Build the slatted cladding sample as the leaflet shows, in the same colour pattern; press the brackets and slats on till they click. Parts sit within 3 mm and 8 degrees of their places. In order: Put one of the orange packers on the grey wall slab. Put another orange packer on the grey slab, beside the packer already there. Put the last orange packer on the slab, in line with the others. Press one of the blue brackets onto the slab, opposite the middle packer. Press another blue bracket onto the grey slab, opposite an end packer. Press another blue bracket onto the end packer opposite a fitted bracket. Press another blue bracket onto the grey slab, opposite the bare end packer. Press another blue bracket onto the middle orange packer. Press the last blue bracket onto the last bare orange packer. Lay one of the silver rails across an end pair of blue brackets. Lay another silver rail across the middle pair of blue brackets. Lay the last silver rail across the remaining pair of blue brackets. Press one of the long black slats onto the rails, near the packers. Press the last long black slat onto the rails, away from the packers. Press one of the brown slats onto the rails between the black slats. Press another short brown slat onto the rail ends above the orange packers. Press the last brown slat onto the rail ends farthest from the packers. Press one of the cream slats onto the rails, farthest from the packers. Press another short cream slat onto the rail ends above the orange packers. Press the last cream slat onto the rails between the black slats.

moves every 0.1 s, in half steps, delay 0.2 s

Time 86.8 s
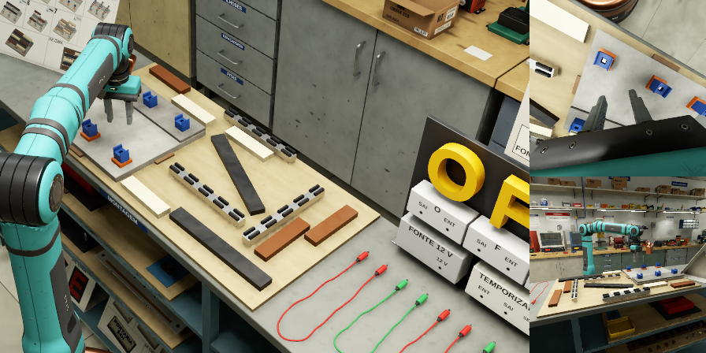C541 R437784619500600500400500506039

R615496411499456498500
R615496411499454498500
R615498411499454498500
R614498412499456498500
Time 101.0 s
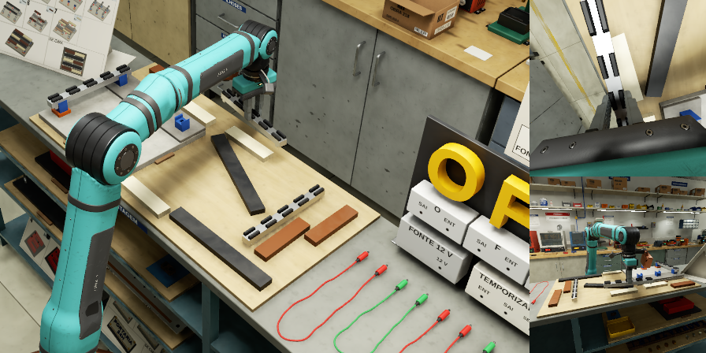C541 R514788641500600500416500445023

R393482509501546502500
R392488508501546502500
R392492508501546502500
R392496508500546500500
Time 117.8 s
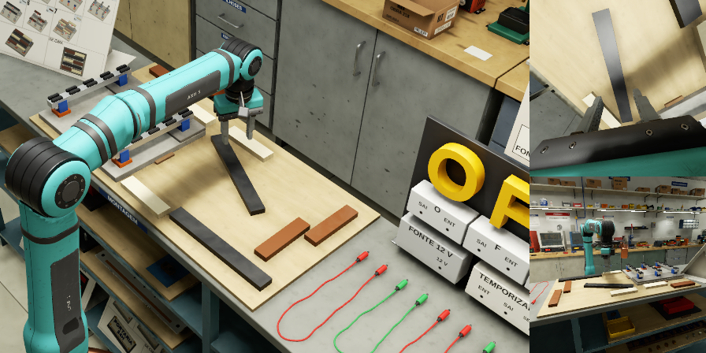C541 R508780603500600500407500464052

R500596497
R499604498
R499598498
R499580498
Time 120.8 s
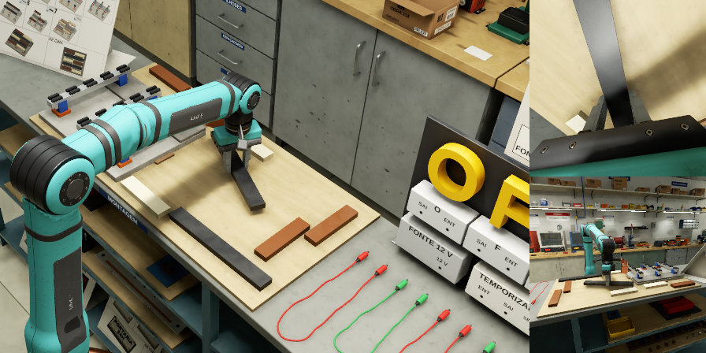C541 R508800603500600500407500463037

R400426539500486500500
R381456547500486500500
R370480553501488502500
R366492554501486502500
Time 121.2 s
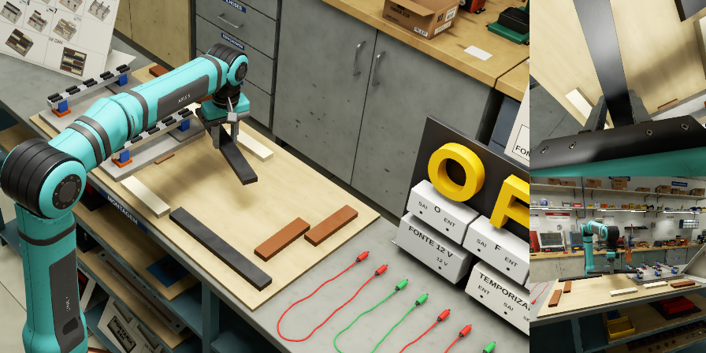C541 R495784608501600500410500456037

R365498552501486502500
R365498552501486502500
R365498552501486502500
R366498554501486502500
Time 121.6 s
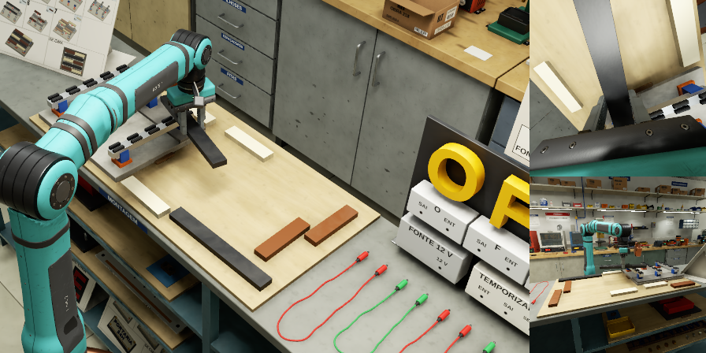C541 R473783617501600500414501449037

R364500555501486502500
R364500555500486503500
R364500555500488503500
R367500552500488503500
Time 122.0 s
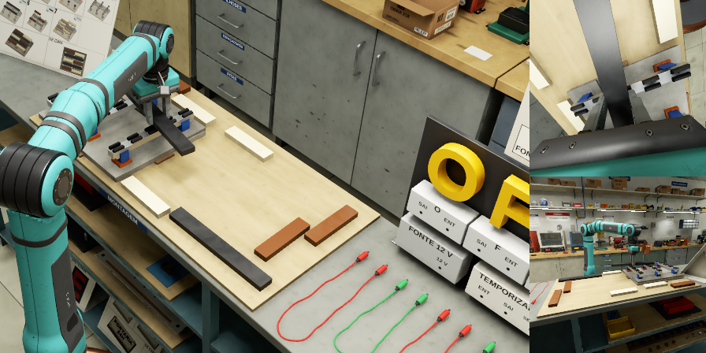C541 R451783626501600500419501442037

R374500548501486502500
R386500544501486502500
R409506535501486502500
R433508527501488502500
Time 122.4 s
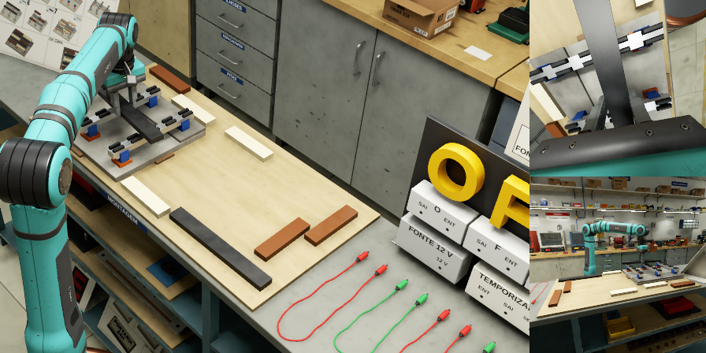C541 R429783635501600500423500436037

R459506515
hold
R493500500500498500500
hold
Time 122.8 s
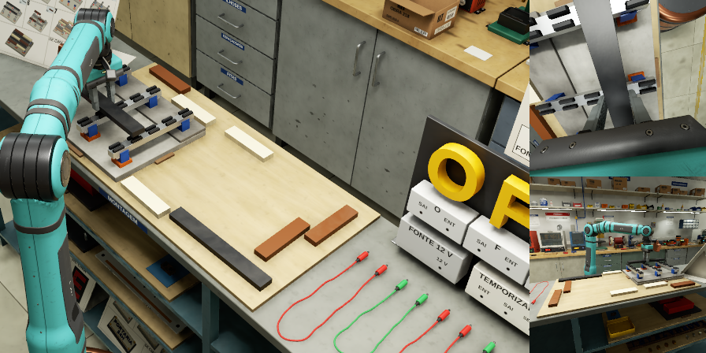C541 R418785640500600500428500431037

R500498497
hold
hold
hold
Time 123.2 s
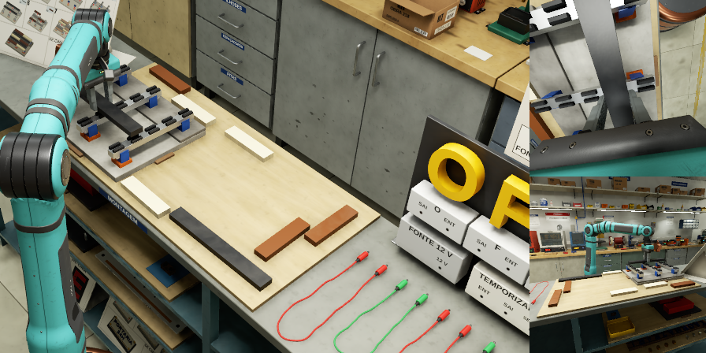C541 R418785640500600500428500431037

R500496497
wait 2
R500504497
R500514497
R500520497
R500520497
R500522497
R500524497
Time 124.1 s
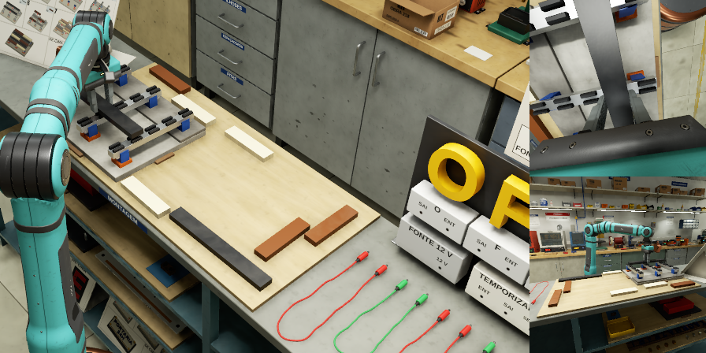C541 R418787640500600500428500431037

R500530497
R500530497
R500528497
R500524497
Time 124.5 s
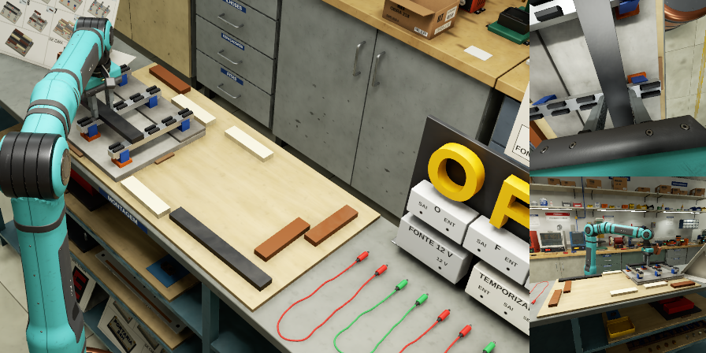C541 R418791640500600500428500430037

R500508497
R500492497
R500490497
R500488497
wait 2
R500488497500500500510
R500488497500500500509
hold
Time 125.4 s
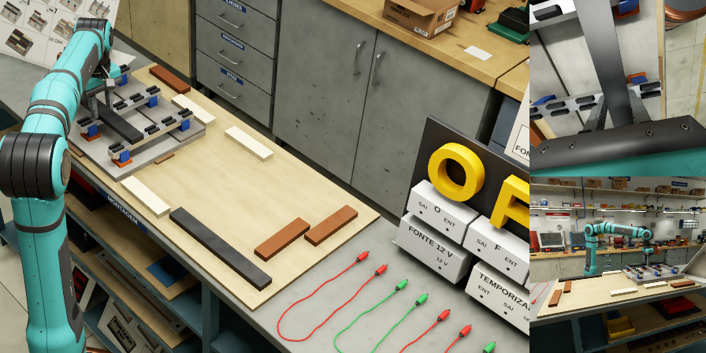C541 R418791640500600500428500430037

hold
R500496497
R506480491
R513460481
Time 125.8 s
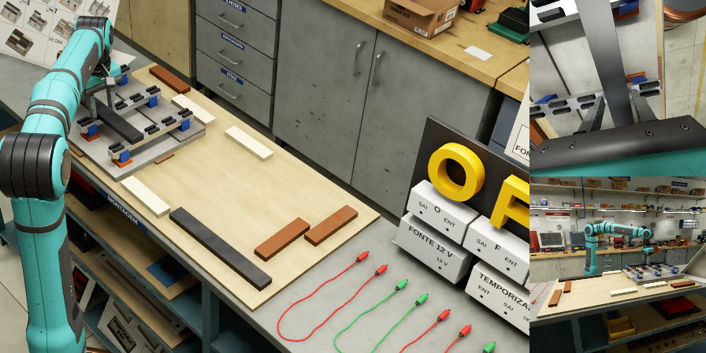C541 R418790640500600500428500430047

R531446458
R549446435
R565456410
R578468396500498500506
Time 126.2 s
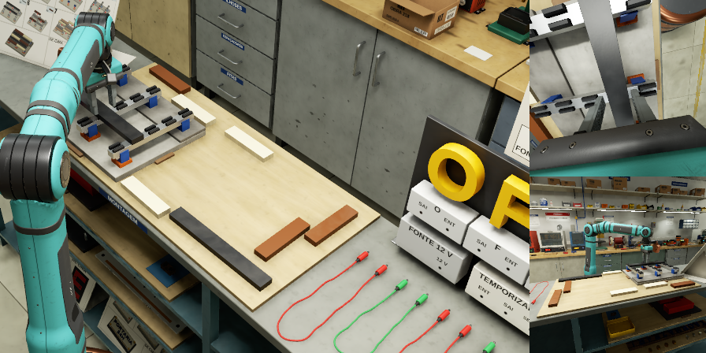C541 R421784636500600500428500431046

R583478390
R586488387
R585494386
R587496385
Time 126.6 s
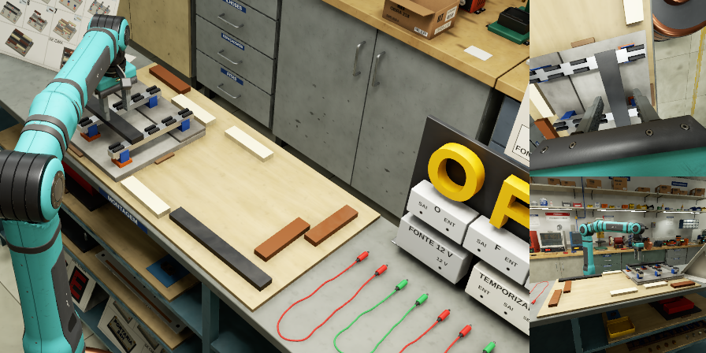C541 R434779620500600500429500430052

R587496385
R588498386
R588498386
R588498386
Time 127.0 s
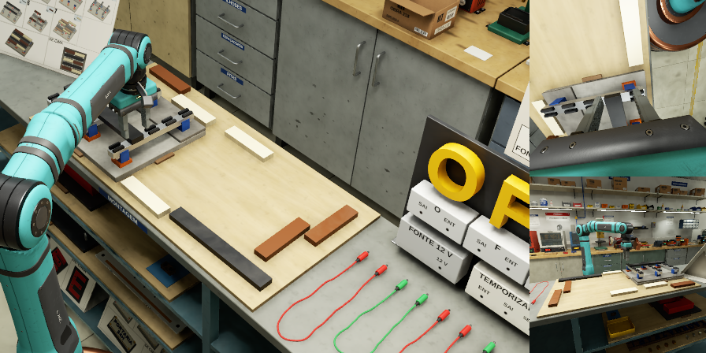C541 R448779601499600500429500430052

R587498385
R587498385
R588498386
R588498386
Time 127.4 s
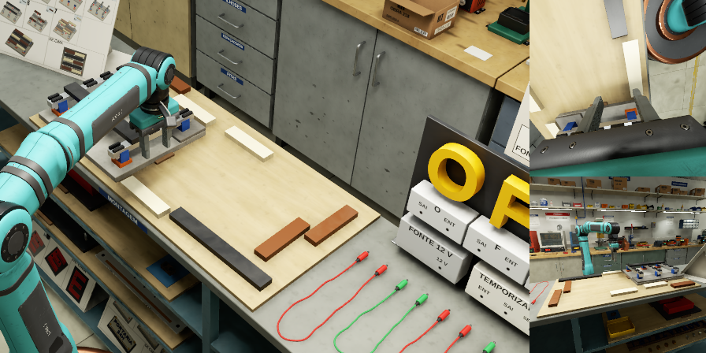C541 R463779583499600500429500430052

R588498386
R586498387
R586500387
R586500387
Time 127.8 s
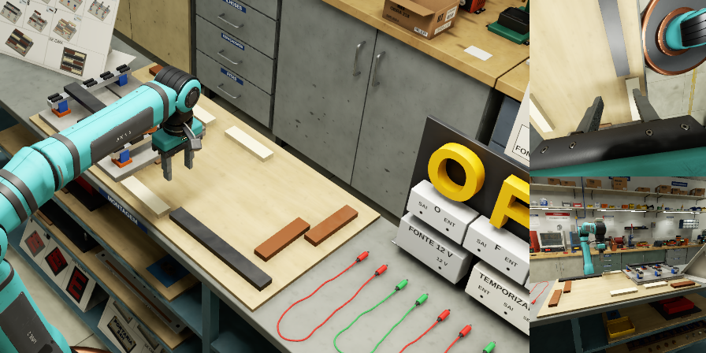C541 R478779564499600501429500430052

R581502394
R572502405
R559504425
R545506443
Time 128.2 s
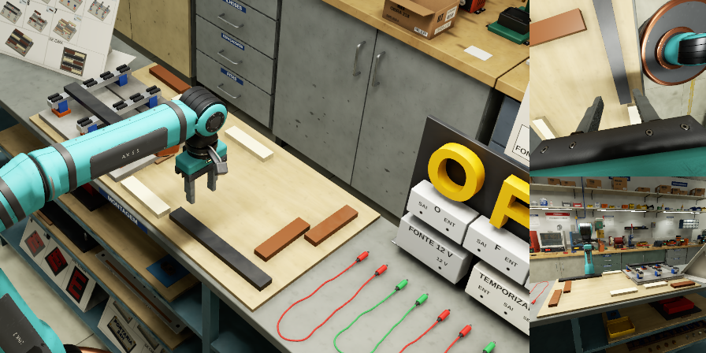C541 R492779546499600501429500430052

R527504466
hold
R502500493
hold
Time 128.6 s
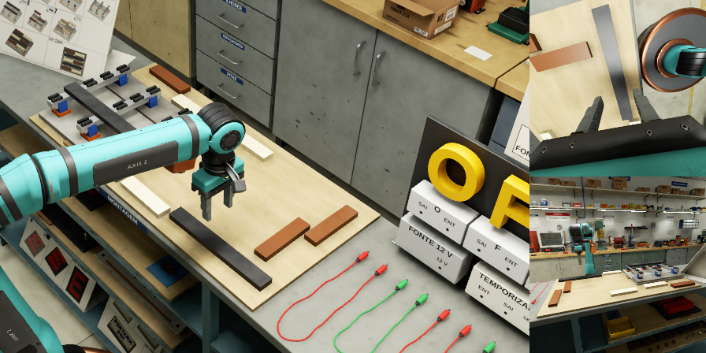C541 R499780537499600500429500430052

hold
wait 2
R498498501
hold
hold
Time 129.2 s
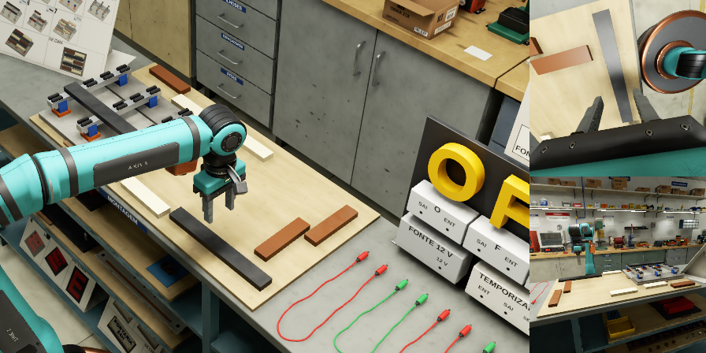C541 R499780537500600500429500430052

hold
R499522498500498500500
R499546498
R499578498
R499596498
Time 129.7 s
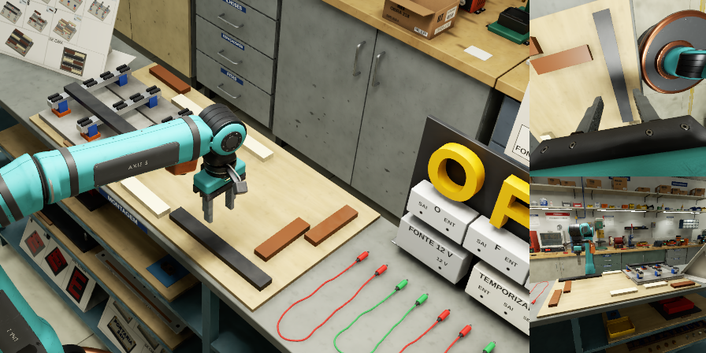C541 R499782537500600500429500429052

R499604498
R499600498502500499500
R499582498
R497560500
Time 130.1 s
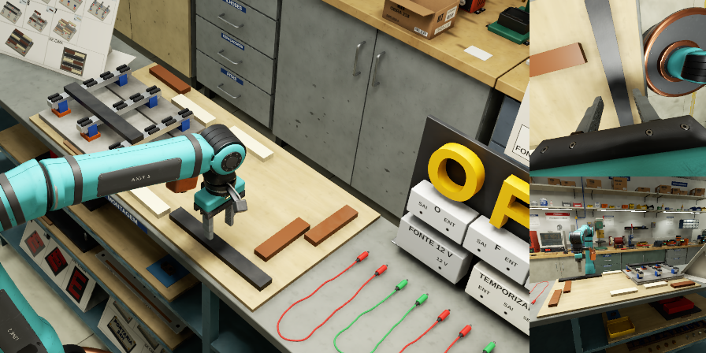C541 R499798537500600500429500429052

R497534500
hold
R499502498
R499498498500500500460
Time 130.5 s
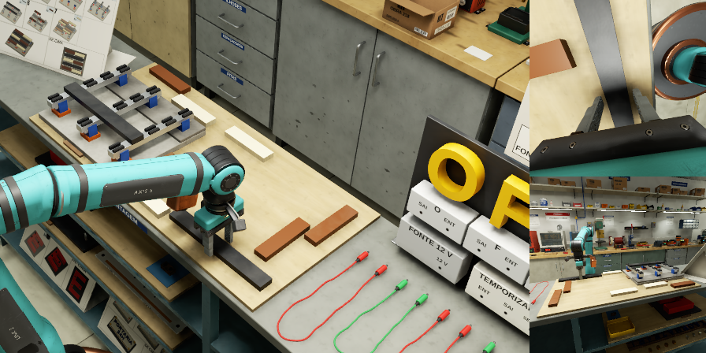C541 R499808537500600500429500429052

R499498498500500500460
R499498498500500500460
R499498498500500500490
R499498498500500500490
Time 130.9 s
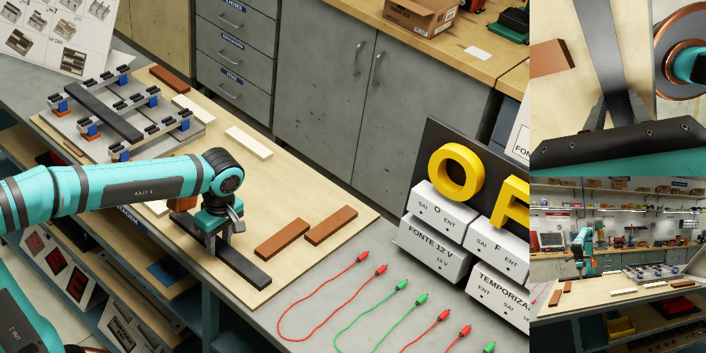C541 R499808537500600500429500429037

R499498498500500500490
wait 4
R497476502
R495452506
R490420517
R482402530
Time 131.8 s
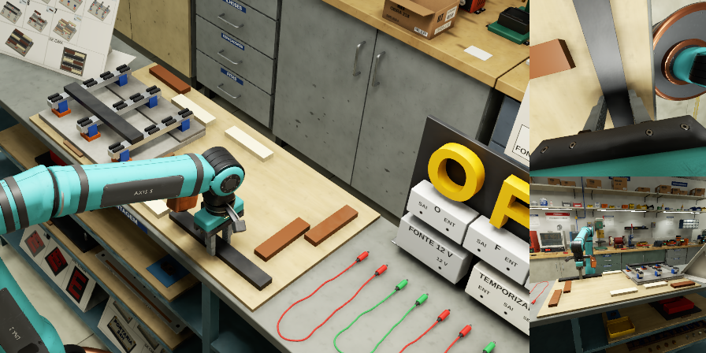C541 R499805537500600500429500429037

R470400557
R457408581
R447430603
R442450617
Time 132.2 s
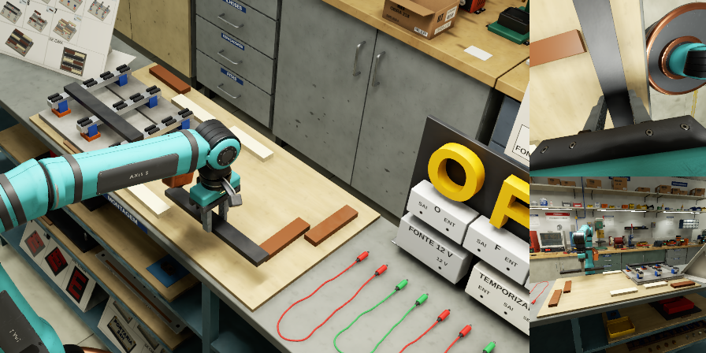C541 R495790545500600500429500429037

R436470626
R436484629
R434494630501502502500
R433498628
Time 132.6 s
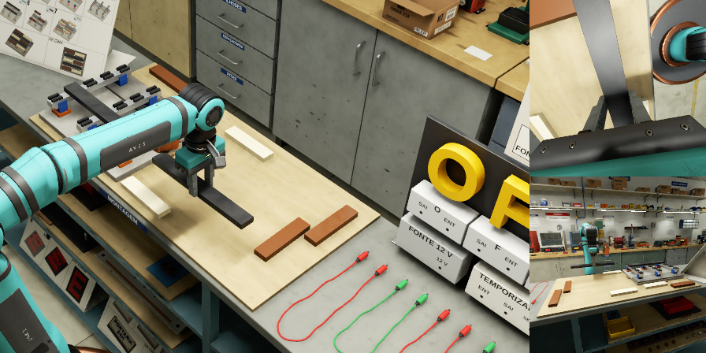C541 R485783565501600499429500429037

R434500630
R434500630
R434500630
R434500630
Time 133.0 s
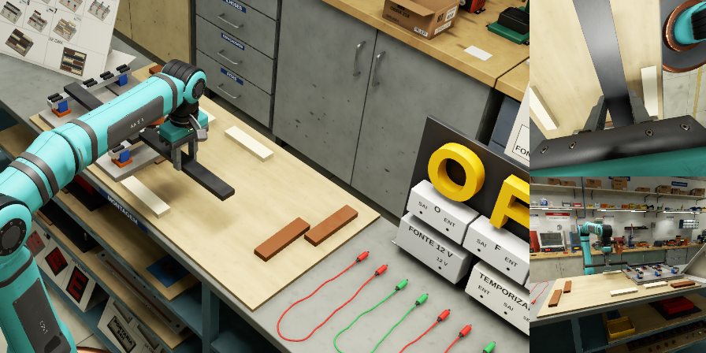C541 R474783587500600499429500430037

R434500630
R434500630
R434500630
R434500630
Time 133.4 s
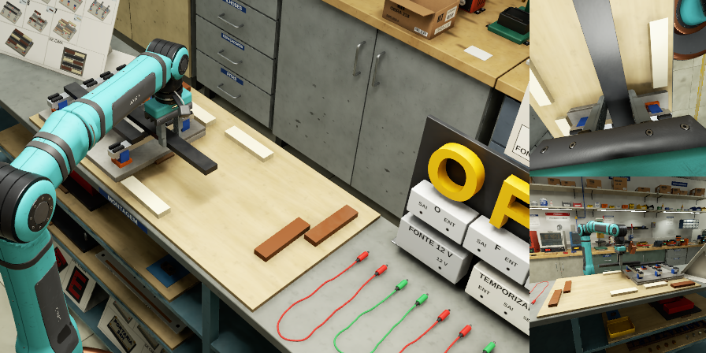C541 R464783608500600499429500430037

R434500630
R434500630
R436500629
R437500628
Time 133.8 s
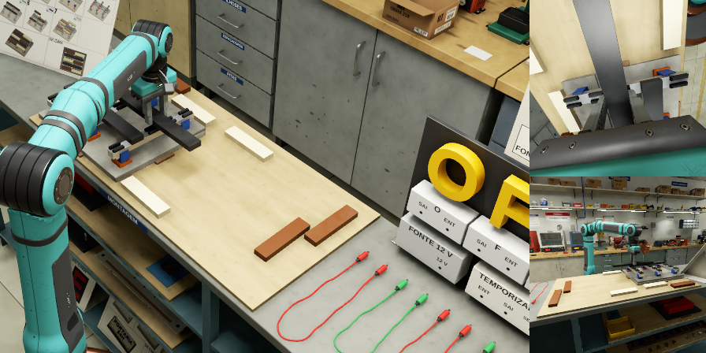C541 R453783630500600499429500430037

R441502620503502500500
R445504607
R455506585
R467506564
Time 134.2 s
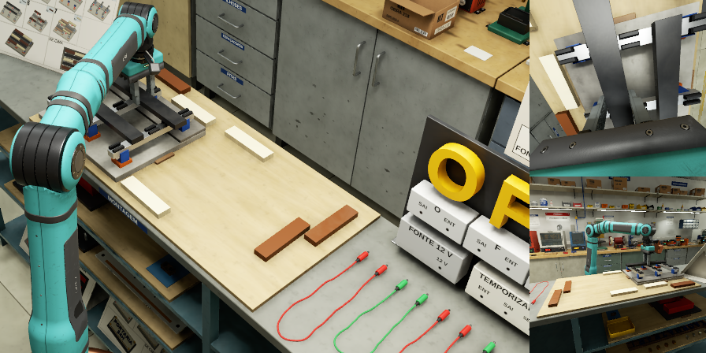C541 R443783651500600500428500431037

R483504537
hold
R497500502500500500500
hold
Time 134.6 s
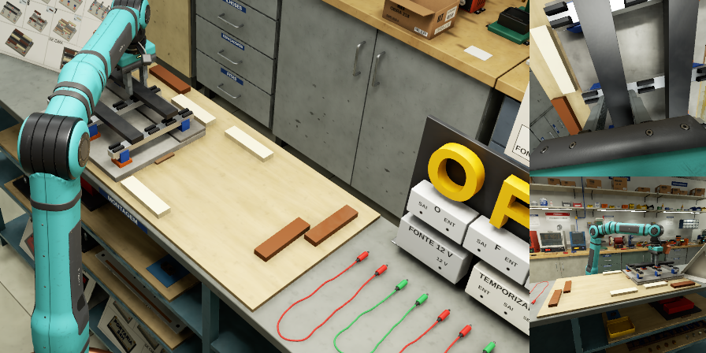C541 R438785659500600500428500431037

hold
hold
R499496498
hold
R500494497
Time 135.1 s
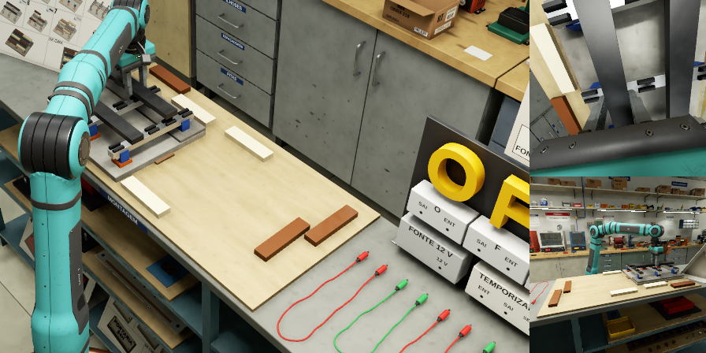C541 R438785659500600500428500431037

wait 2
R497504500
R496512501
R496518501501498502500
R496518498
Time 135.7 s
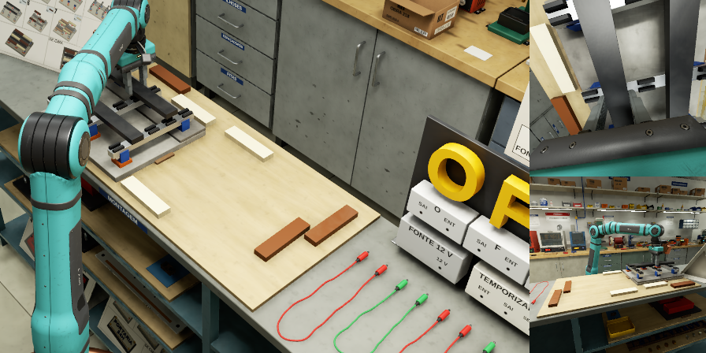C541 R438785659500600500428500431037

R498520497
R499522498
R499528498
R499534498
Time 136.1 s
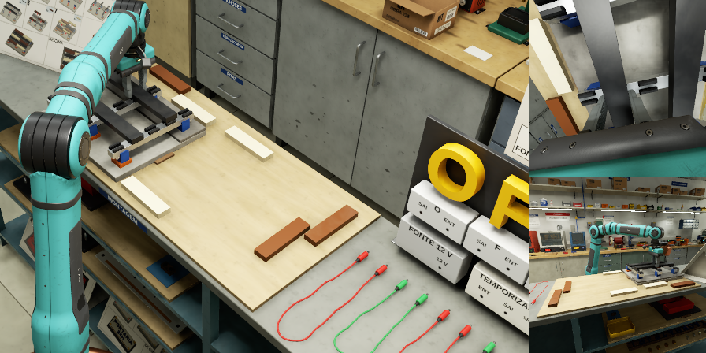C541 R438789660500600500429500430037

R499530498
R499528498501500502500
R499512498
R499498498
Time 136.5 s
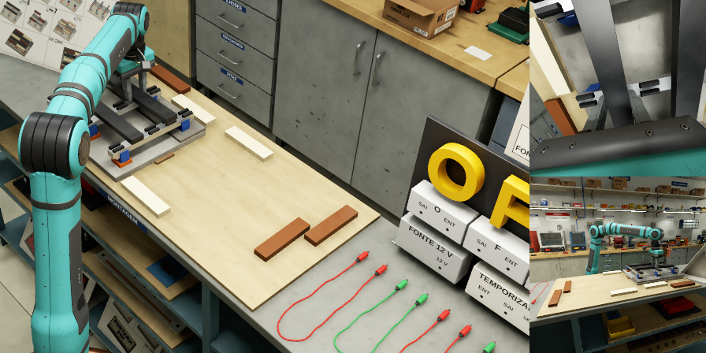C541 R438790660500600501428500430037

R500494497
hold
hold
R499494496
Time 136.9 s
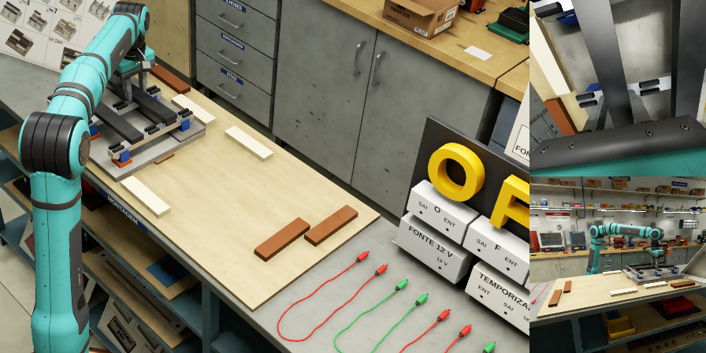C541 R438790660500600500428500430037

hold
hold
R500486497
R500476497
R500468497499500498500
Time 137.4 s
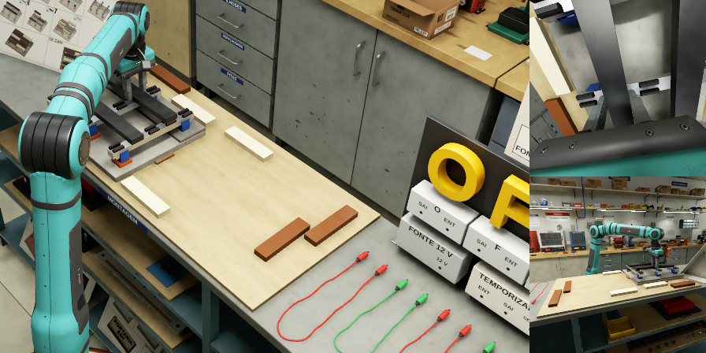C541 R438789660500600500428500430037

R499468496
R499478498
hold
hold
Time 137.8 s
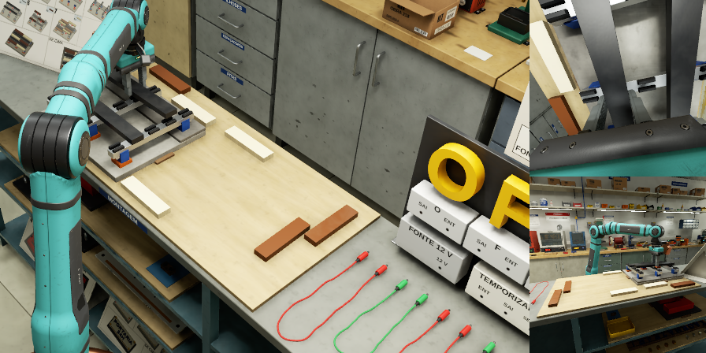C541 R438785660500600500428500430037

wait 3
R499496496
hold
hold
R502506493
R506514491501502502500
R507520492
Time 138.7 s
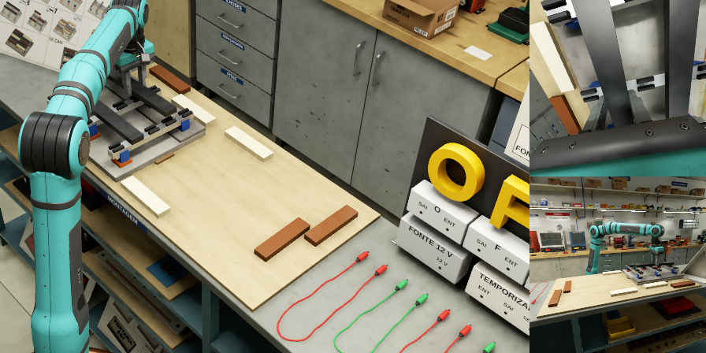C541 R438785660500600500428500430037

R504520495
R500520497
R499524498
R500530497499500498500
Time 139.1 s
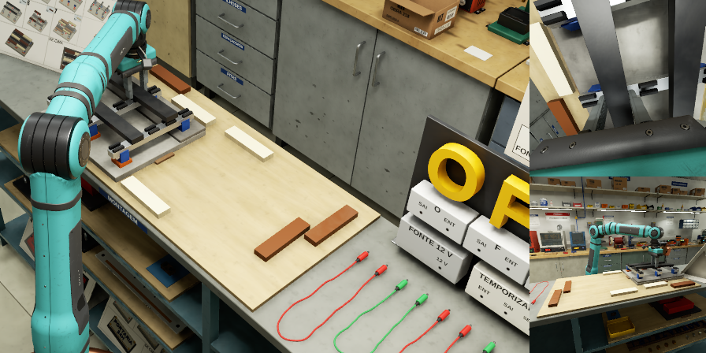C541 R438789659499600500428500431037

R500532497
R500528497
R500524497
R500510497
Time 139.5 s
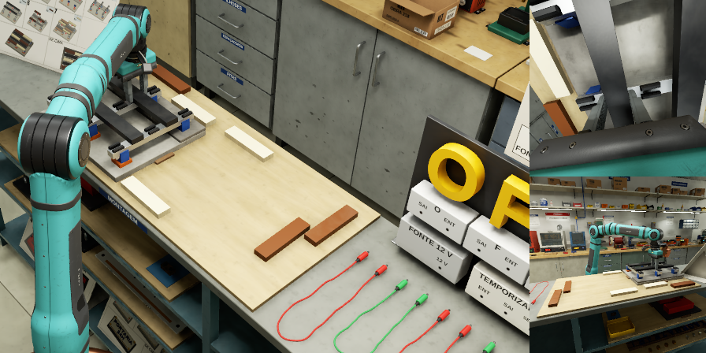C541 R438791659499600501428500431037

R500494497
R501490494
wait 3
R501490494499500498510
R499490496499500498509
hold
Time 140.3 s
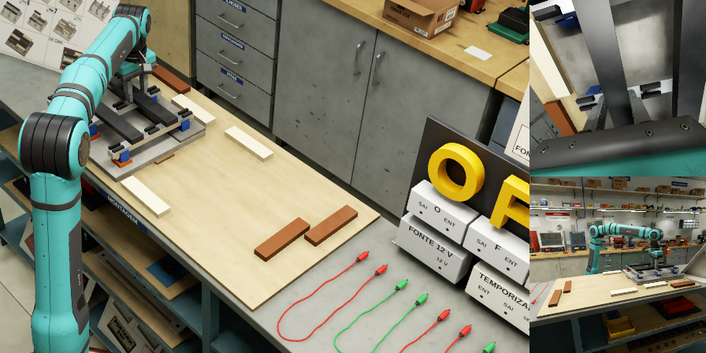C541 R438791659500600501428500431047

hold
R504488495500502500500
R513468488500508500500
R532454472500516500500
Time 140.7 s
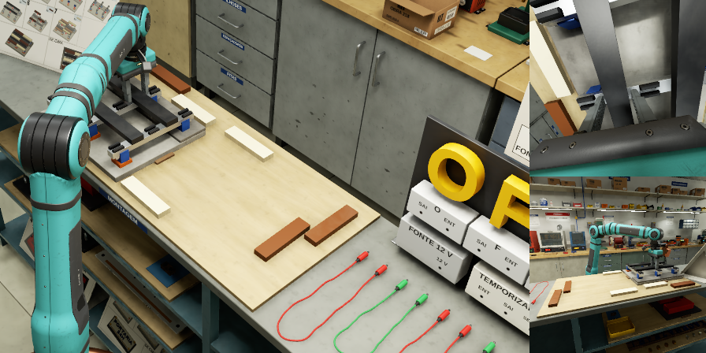C541 R438790659500600500428500431046

R556452451500524500500
R580464434500530500500
R599478418500534500500
R608488411500534500506
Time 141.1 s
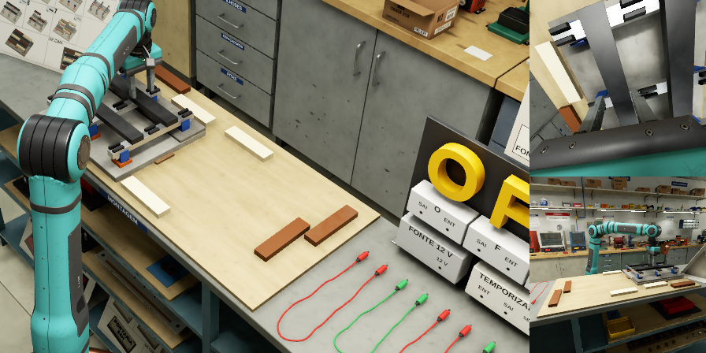C541 R446783653500600500420500440046

R611494408499534498500
R613496407499534498500
R613498407499536498500
R613498404499536498500
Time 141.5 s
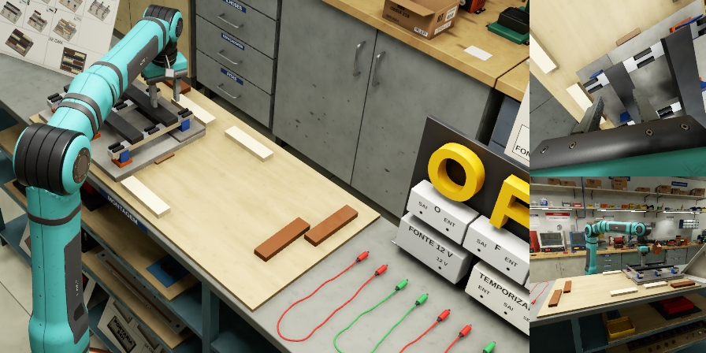C541 R464782638500600500410500457052

R613496404499536498500
R615496406499534498500
R613496407500534500500
R613498407500534500500
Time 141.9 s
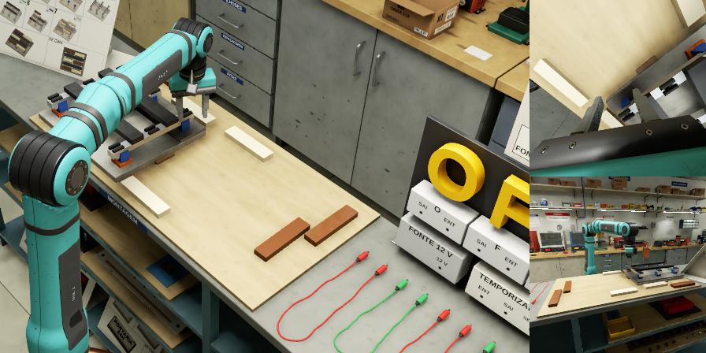C541 R483782623500600500403500476052

R613498407499536498500
R615498406500536497500
R615498406500534497500
R615498406499534498500
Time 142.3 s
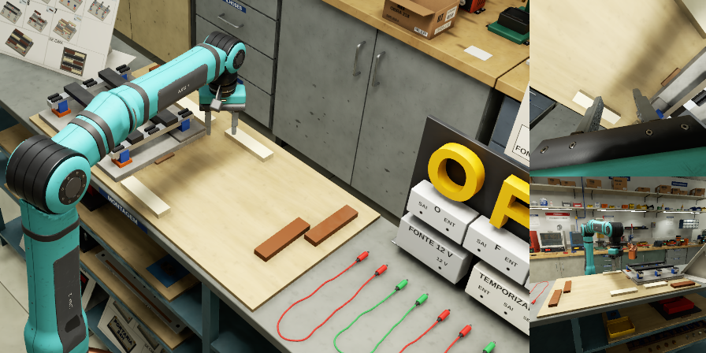C541 R502782608499600500400499497052

R613498407499534498500
R614498409499536498500
R614498409499534498500
R615496406499534498500
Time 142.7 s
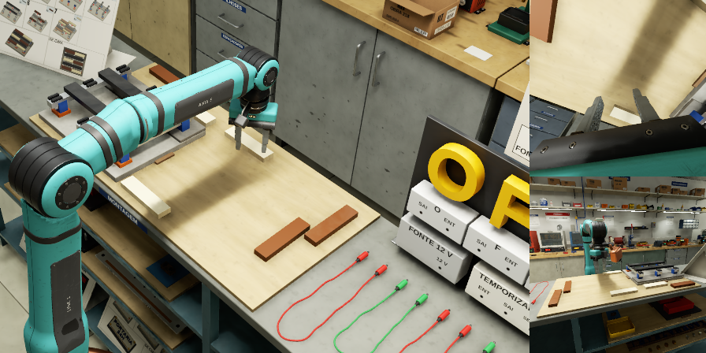C541 R521782593499600500401499517052

R615498406499534498500
R613498407499536498500
R613498407499536498500
R614504409499534498500
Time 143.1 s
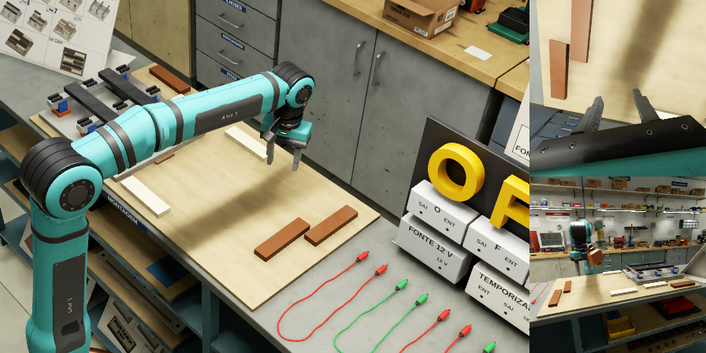C541 R540782578499600501407499536052

R611514408499534498500
R600534420499534498500
R582556435499534498500
R554570455499534498500
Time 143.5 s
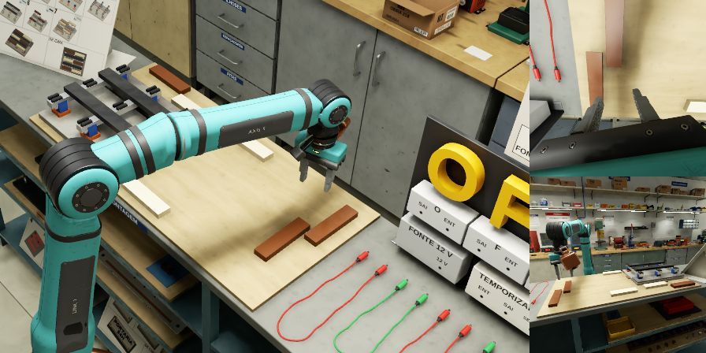C541 R559784563499600501416499554052

R531570475499534498500
R513552488499530498500
R502528496
hold
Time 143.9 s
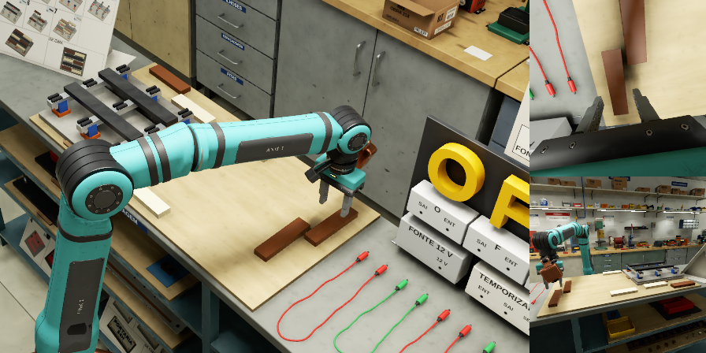C541 R566795557500600500428499570052

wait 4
R498498501
R497498502
hold
hold
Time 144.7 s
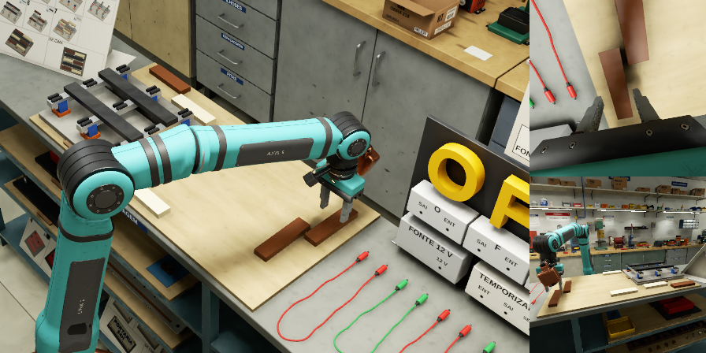C541 R566797557500600500431500572052

hold
R497514500
R496530501
R496544501
